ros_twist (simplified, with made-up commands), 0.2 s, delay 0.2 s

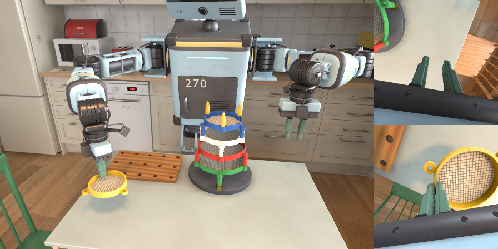R 573 -294 210, 1 -1 -100, 72 69 0, 4. L 406 306 302, 0 0 -100, 0 100 0, 26. Base. Camera 1178 65 673, -90 -13 -41, -14 99 0

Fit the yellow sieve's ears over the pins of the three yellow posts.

right_twist: {linear: {x: -0.100, y: 0.168, z: 0.142}, angular: {x: 0.00, y: -0.01, z: 0.48}}
right_gripper: {position: 0.000}
left_twist: {linear: {x: 0.000, y: 0.000, z: 0.000}, angular: {x: 0.00, y: 0.00, z: 0.00}}
left_gripper: {position: 0.026}
cmd_vel: {linear: {x: 0.000, y: 0.000}, angular: {z: 0.00}}
